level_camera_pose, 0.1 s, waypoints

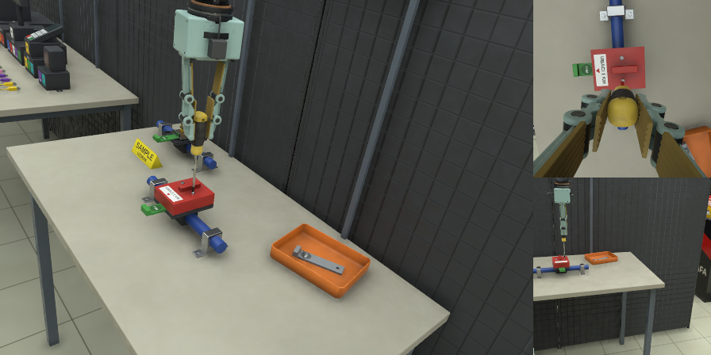R -92 377 903, 0 100 -1, 87 0 49, 32. Base. Camera 651, 7 47 88, 99 -16 0
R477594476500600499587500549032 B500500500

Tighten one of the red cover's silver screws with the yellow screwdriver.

R477595476500600499582500557023 B500499500
